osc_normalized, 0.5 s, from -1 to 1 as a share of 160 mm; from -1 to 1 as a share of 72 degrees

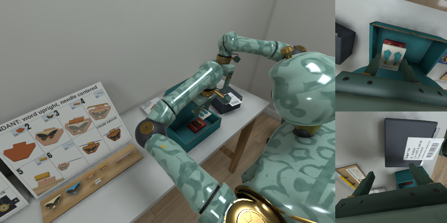R 588 -202 919, -2 26 -97, -100 0 2, 89. L 514 -19 914, 15 -2 -99, 2 100 -1, 51. Base. Camera 160 382 1430, 61 -39 -69, -61 -79 -10

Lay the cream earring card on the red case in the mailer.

[0.000, -0.005, -0.002, 0.000, 0.000, 0.000, -0.62, 0.059, 0.037, -0.129, 0.000, 0.000, 0.007, 0.20, 0.000, 0.000, 0.000]
